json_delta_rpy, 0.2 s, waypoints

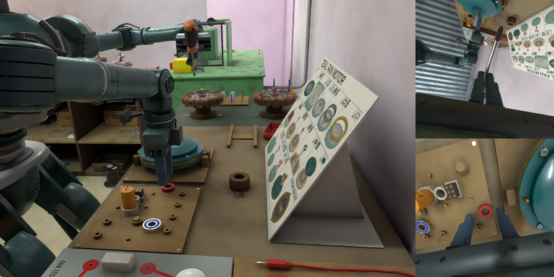R 409 -93 40, 0 0 -100, -1 100 0, 42. L 421 262 262, 13 -96 -26, 99 14 -1, 5. Base. Camera 616 -747 386, -15 92 -36, 99 14 -5

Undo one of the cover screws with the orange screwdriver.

{"right": {"position": {"x": 1.3, "y": 0.7, "z": 46.9}, "rotation": {"roll": 0.0, "pitch": 0.0, "yaw": -0.1}}, "left": {"position": {"x": 5.1, "y": -41.9, "z": -20.0}, "grip": 0.00}}
